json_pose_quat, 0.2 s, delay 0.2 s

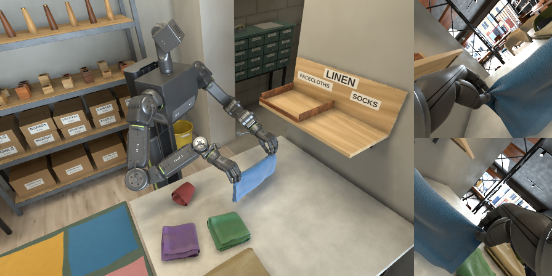R 505 -197 162, 49 -8 -87, 86 -14 50, 4, tips 15 34 103, 18 50 105, 4 51 105, -10 45 103, -23 46 92. L 574 22 161, 46 -18 -87, -81 31 -49, 3, tips 14 -34 103, 18 -50 105, 4 -49 104, -11 -45 102, -24 -46 91. Base. Camera 827 -860 907, -45 67 -58, 86 51 -8
{"right": {"position": [0.505, -0.197, 0.162], "rotation": [0.196, 0.736, 0.626, 0.165], "gripper": 0.004, "thumb": [0.015, 0.034, 0.103], "index": [0.018, 0.050, 0.105], "middle": [0.004, 0.051, 0.105], "ring": [-0.010, 0.045, 0.103], "little": [-0.023, 0.046, 0.092]}, "left": {"position": [0.574, 0.022, 0.161], "rotation": [0.144, -0.550, 0.796, -0.209], "gripper": 0.003, "thumb": [0.014, -0.034, 0.103], "index": [0.018, -0.050, 0.105], "middle": [0.004, -0.049, 0.104], "ring": [-0.011, -0.045, 0.102], "little": [-0.024, -0.046, 0.091]}, "base": [0.000, 0.000, 0.000]}

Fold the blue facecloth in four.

{"right": {"position": [0.503, -0.196, 0.140], "rotation": [0.213, 0.732, 0.622, 0.180], "gripper": 0.000, "thumb": [0.014, 0.042, 0.100], "index": [0.017, 0.043, 0.102], "middle": [0.003, 0.048, 0.103]}, "left": {"position": [0.578, 0.021, 0.140], "rotation": [0.156, -0.543, 0.793, -0.230], "gripper": 0.000, "thumb": [0.014, -0.042, 0.100], "index": [0.017, -0.043, 0.103], "middle": [0.004, -0.047, 0.103], "little": [-0.024, -0.047, 0.091]}}
